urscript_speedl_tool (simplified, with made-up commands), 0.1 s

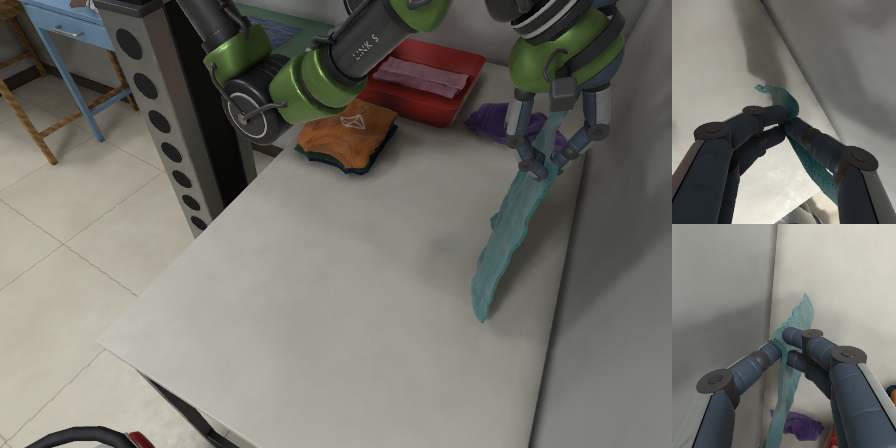R 233 283 338, 23 97 -12, -93 25 26, 0, tips 0 -9 147, 12 7 149, -12 8 147. L 337 283 535, 23 97 -12, 38 -20 -90, 0, tips 0 9 144, 12 -6 145, -12 -5 147. Base. Camera 659, 0 76 65, 100 0 0

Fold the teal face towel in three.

right: speedl(in_tool([-0.013, 0.061, 0.073, 0.27, 0.01, 0.03]), a=5)
right: rq_move(254)
right: set_thumb([0.000, 0.000, 0.000])
right: set_index([0.000, 0.000, 0.000])
right: set_middle([0.000, 0.000, 0.000])
left: speedl(in_tool([-0.038, -0.042, 0.074, -0.15, 0.12, -0.02]), a=5)
left: rq_move(255)
left: set_thumb([0.000, 0.000, 0.000])
left: set_index([0.000, 0.000, 0.000])
left: set_middle([0.000, 0.000, 0.000])
set_base([0.000, 0.000, 0.00])
